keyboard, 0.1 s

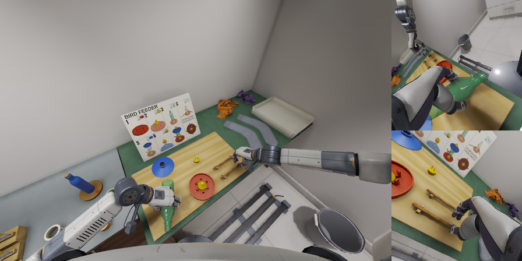R 238 652 365, 0 100 0, -55 0 83, 20, tips 15 29 124, 24 64 125, 6 64 125, -10 40 66, -22 39 59. L -123 652 146, 0 100 -4, -99 0 -17, 52, tips 15 -13 125, 23 -80 125, 6 -80 125, -10 -41 58, -21 -39 53. Base. Head -1 47. Camera 731, 0 73 68, 100 0 0

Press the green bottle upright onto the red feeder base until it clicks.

R> x1 L> d3 r13 w2 k4 q3 l1 x15
